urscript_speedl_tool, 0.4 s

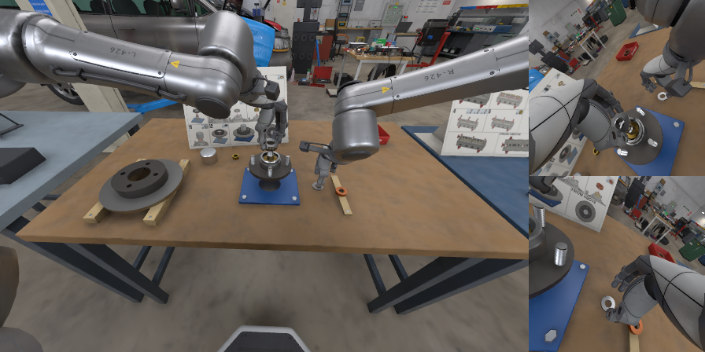R 172 372 405, -6 100 2, 29 0 96, 42, tips 14 21 134, 26 79 135, 7 80 135, -11 43 71. L 19 245 412, 0 100 0, -60 0 -80, 36, tips 14 -21 134, 26 -73 135, 7 -73 135, -12 -47 60. Base. Camera 414, 0 67 74, 100 0 0

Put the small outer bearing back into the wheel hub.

speedl(in_tool([-0.004, 0.003, 0.056, 0.00, 0.00, 0.00]), a=5) # right
rq_move(152) # right
set_thumb([0.000, 0.000, 0.000]) # right
set_index([0.000, 0.000, 0.000]) # right
set_middle([0.000, 0.000, 0.000]) # right
set_ring([0.000, 0.000, 0.000]) # right
speedl(in_tool([0.000, 0.000, 0.054, 0.00, 0.00, 0.00]), a=5) # left
rq_move(202) # left
set_thumb([0.000, 0.000, 0.000]) # left
set_index([0.000, 0.000, 0.000]) # left
set_middle([0.000, 0.000, 0.000]) # left
set_ring([0.000, 0.000, 0.000]) # left
set_base([0.000, 0.000, 0.000])
